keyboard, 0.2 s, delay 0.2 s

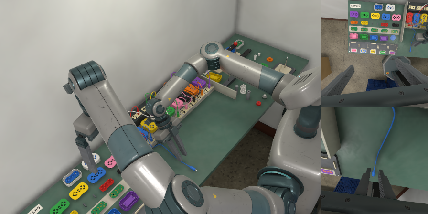R 14 1209 911, 38 87 -30, 62 0 79, 24. L -197 742 588, 0 100 0, 48 0 88, 128. Base. Camera 1264, -5 70 71, 100 7 0

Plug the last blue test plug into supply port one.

R> d18 f12 s14 k5 l6
